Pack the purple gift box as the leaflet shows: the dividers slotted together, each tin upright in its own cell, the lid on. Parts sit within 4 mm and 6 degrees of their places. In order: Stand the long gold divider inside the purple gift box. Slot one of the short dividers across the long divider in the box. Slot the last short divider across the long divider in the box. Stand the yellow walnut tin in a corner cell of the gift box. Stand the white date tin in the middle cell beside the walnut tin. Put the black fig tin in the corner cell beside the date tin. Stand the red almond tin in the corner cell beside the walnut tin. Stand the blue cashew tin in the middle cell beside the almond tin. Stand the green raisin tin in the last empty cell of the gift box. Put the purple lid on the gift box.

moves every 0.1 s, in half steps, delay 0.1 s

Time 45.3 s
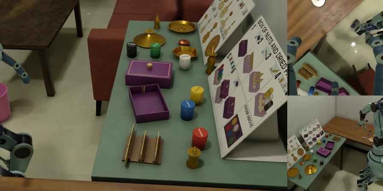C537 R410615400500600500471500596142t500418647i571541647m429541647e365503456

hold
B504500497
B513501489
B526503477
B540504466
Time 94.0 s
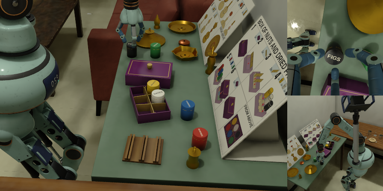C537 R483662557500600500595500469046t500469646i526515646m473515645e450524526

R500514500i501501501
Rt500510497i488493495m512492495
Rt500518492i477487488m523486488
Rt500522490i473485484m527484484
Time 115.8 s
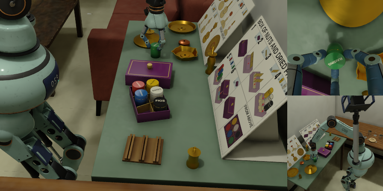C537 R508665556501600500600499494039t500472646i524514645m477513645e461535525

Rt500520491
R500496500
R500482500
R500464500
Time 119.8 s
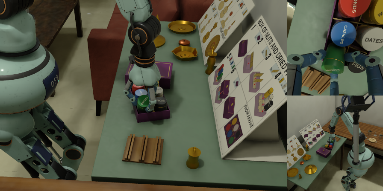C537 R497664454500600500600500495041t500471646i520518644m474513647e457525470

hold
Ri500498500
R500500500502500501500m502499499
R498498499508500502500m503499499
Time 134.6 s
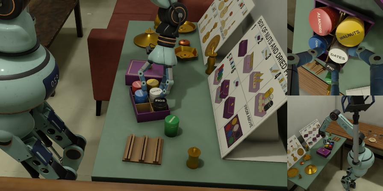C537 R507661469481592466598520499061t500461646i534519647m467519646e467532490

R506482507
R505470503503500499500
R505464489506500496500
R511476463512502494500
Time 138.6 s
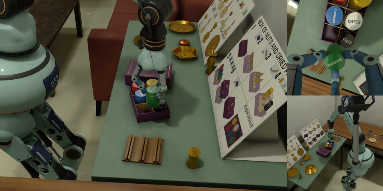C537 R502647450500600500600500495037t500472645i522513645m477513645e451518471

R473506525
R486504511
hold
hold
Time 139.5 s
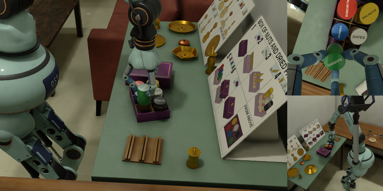C537 R497651455500600500600500495037t500472645i522513645m477513645e450517473

R500548500
R500542500
R500532500
R500522500t500515494i481488490m519488490
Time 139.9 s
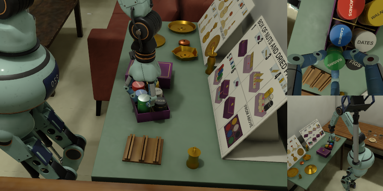C537 R497661455500600500600500495037t500472645i522513645m477513645e456523471

R500512500t500505498i493496497m507496497
R500506500t500499500i501500500m499500500
Rt500498500i501501500m498501500
Ri501501500m499501500
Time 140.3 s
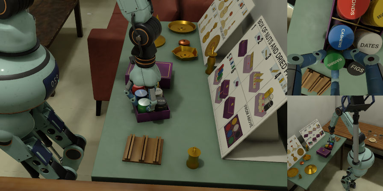C537 R497664455500600500600500495039t500471645i523513645m476514645e458525471

hold
hold
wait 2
R500484500
R499464502i499499500
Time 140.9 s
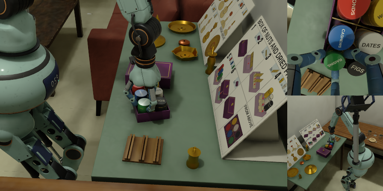C537 R497664455500600500600500495043t500470645i524514646m475515645e458525471

R499448511
R502444528500506500500t500502501i499499501m501499501
R507456561500518500500i500500501
R507474592500530500500t500502501
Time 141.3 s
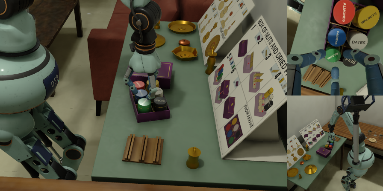C537 R498653460500600500600500491041t500470646i524514646m475514646e452519474

R509488613500536500500t500501500i496498499m503498499
R512496621501538498500t500507498i490494496m509495497
R511500622503538499500t500502499i497498499m503499499
R510502620502538501500t500499501i503502502m498501502
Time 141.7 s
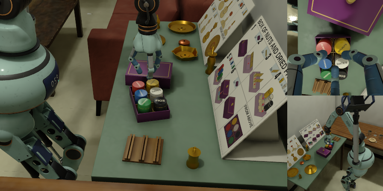C537 R500651485501600500594499465030t500475645i518511644m480511645e450516486

R510504611502536501500i506504502m495503502
R509506597503532499500t500498501
R507508570503522499500i502501500
R504510544500514500500
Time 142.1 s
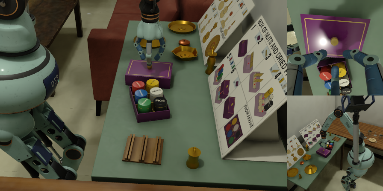C537 R501652507501600500582499443038t500472647i523514646m477514646e452517497

R501508521
hold
R500500500503500499500
hold
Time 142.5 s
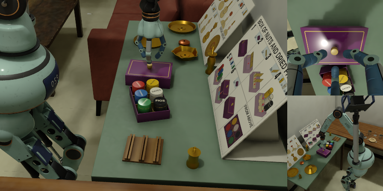C537 R502653511500600500579499439039t500472646i523514646m476514646e453518500

hold
R501510503t500505500i496498500m504498500
R501522503499502502500
R501530503i496498500m504497500
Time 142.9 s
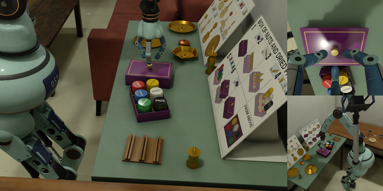C537 R502654511500600500579500439035t500475646i522513646m478513646e454519500

R501532503t500502499i497498499m503498499
R500528500t500511496i487492494m513492494
R500522500t500510500i492495500m508495500
R500512500t500505498i493496497m507496497
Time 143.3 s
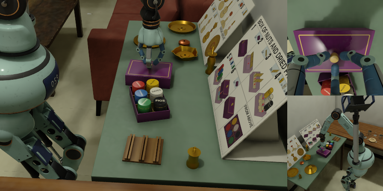C537 R502661512500600500579500438017t500482644i514508644m486508644e458523501

Rt500511494i486492492m515491491
Rt500520486i475486480m526485479
R500502500i476486481
Rt500514492i483490488m518489487
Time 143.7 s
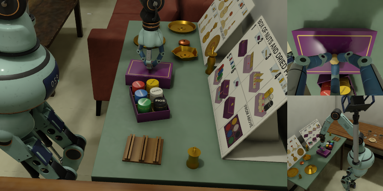C537 R502662512500600500579500438013t500484644i511507643m488508644e459524501

Rt500511494i486491491m515490490
R500496500
R500484500t500512494
R500466500
R498444499
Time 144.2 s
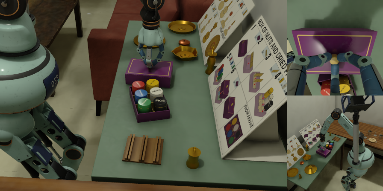C537 R502659512500600500579500438014t500483644i512506643m488507644e458523501

R499426497t500514493i484491490m517490489
R500428487500508500500t500517491i481490487m520488486
R498442472500518500500t500519489i479488484m522487483
R496460456500534500500t500520488i478487483m524486482
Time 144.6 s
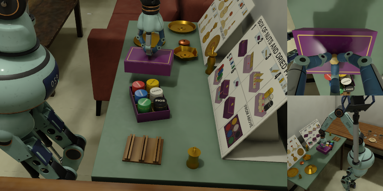C537 R502645510500600500576500435013t500484644i511507643m488507644e449515499

R494478442500548500500
R493490435500554500500t500519489
R494496433500554500500
R494498433500556500500
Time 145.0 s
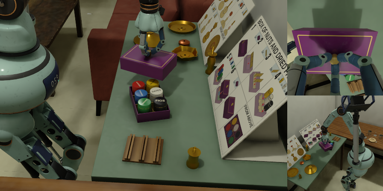C537 R500640497501600500549500413013t500484644i511507643m488507643e444511493

R494500433500556500500
R493500435499556502500
R495500436499556502500
R495502436500554500500
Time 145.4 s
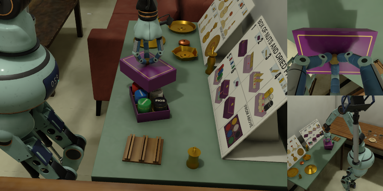C537 R499640483500600501508501400013t500484644i511507643m488507643e443510487

R494506438500552500500
R495510449498542499500m523485482
R497510463498528499500
R498506481498514499500
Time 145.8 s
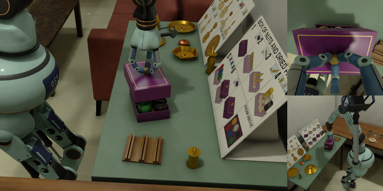C537 R498642470500600501473501404013t500484644i511507643m488507643e444511482

hold
hold
hold
hold
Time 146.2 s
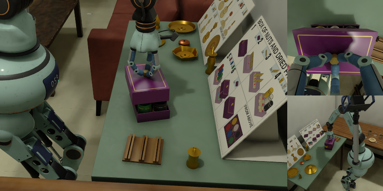C537 R498643469501600500470500405013t500484644i511507643m488507643e444512481

R509510500501500503500
R516522499503498504500
R513532500
R507536499
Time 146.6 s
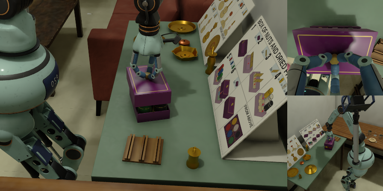C537 R500646469499600501470501405013t500484644i511507643m488507643e447514480

R503534499
R502530501
R500526500
R500526500
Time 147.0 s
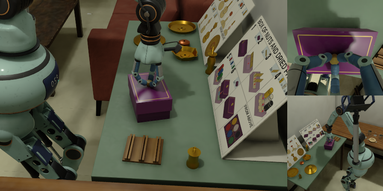C537 R501653469499600501470501404013t500484644i511507643m488507643e452518479

R500524500
R499522502
R500512500
R500504500
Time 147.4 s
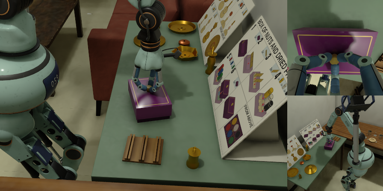C537 R501658469499600501471501404013t500484644i511507643m488507643e456521478

R500502500502500501500
hold
hold
Rt500515492i484490489m518487487
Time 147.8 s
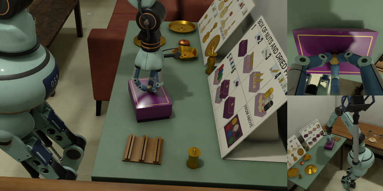C537 R501658469499600502471502404013t500484644i511506643m488507643e456521478

R500500500t500505498i494496497m506495497
R500496500t500499500i501500500m499500500
R500490500t500497500i502502500m498502500
R500478500i502501500m498501500
R497464501t500501499i499500499m501500499
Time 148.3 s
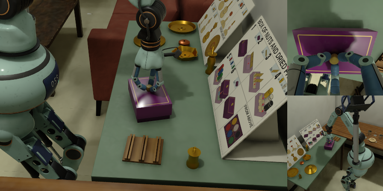C537 R501656469499600502471502404018t500481644i513508643m486508644e455521478

R495446502t500493501i508504501m493504501
R488428503498500499500t500479502i520512503m481511502
R465418508t500473502i526515503m475515502
R440416514498500499500t500479501i521512502m480512502
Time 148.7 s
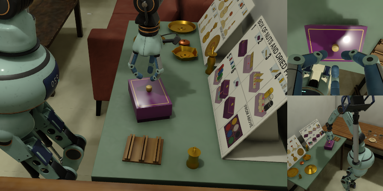C537 R499643469500600501471501404043t500468646i524514645m475514645e447514480

R429426515m488507501
R431440514497500501500
R448460511t500498500
R465474508
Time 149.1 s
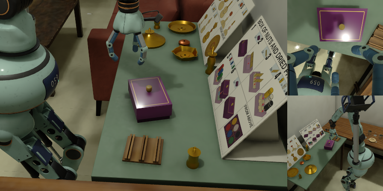C537 R484628472501600500471500404078t500453646i540523646m460524647e428502485

R483488503i501501500
hold
hold
R500500500
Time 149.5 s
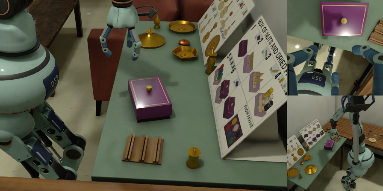C537 R481626473500600500471500404079t500452646i541524646m459524647e422500486

hold
hold
hold
hold
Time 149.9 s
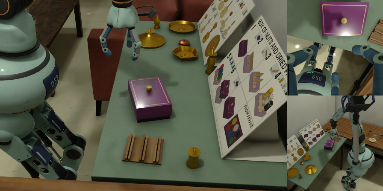C537 R481626473500600500471500404079t500452646i541524646m459524647e422500486

hold
hold
hold
hold
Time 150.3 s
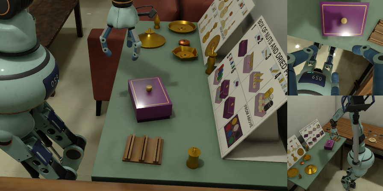C537 R481626473500600500471500404079t500452646i541524646m459524647e422500486

done
